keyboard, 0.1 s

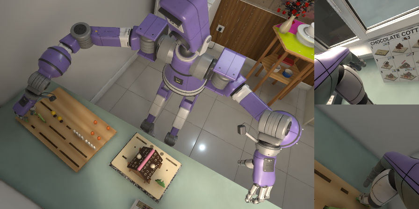R -488 948 520, -17 98 14, -64 0 -77, 6, tips 15 32 124, 16 62 125, 7 43 74, -10 40 66. L 385 660 177, 0 100 0, -3 0 100, 96, tips 15 12 123, 21 -106 124, 4 -106 125, -13 -107 122. Base. Camera 1057, 12 82 56, 99 -14 0

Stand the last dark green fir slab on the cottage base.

R> a16 f2 w7
